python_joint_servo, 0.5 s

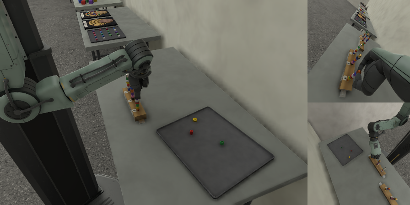R joints -70 -10 115 35 -91 -65, 76 352 105, 0 0 -100, -78 63 0, 3, tips 22 38 129, 24 68 131, 8 52 87, -13 49 77. Torso joints 772. Base. Camera 635 -65 594, -59 53 -61, 69 73 -3
arm.servo_j([-1.227, -0.168, 2.013, 0.603, -1.594, -1.138])
arm.gripper.move(0.003)
arm.move_thumb(0.022, 0.038, 0.129)
arm.move_index(0.024, 0.068, 0.131)
arm.move_middle(0.008, 0.052, 0.087)
arm.move_ring(-0.013, 0.049, 0.077)
torso.move(0.772)
base.move(0.000, 0.000, 0.000)

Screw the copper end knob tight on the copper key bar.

arm.servo_j([-1.280, -0.275, 2.084, 0.465, -1.355, -0.805])
arm.gripper.move(0.000)
arm.move_thumb(0.025, 0.059, 0.119)
arm.move_index(0.028, 0.050, 0.120)
arm.move_middle(0.008, 0.052, 0.079)
arm.move_ring(-0.013, 0.050, 0.071)
